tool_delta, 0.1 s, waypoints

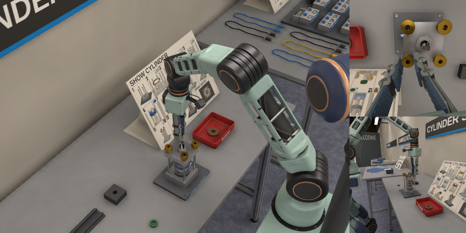R 8 1104 1129, 1 100 0, -34 0 -94, 23. Camera 1289, -1 67 74, 100 1 0

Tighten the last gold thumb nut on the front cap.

R499500499500500499490
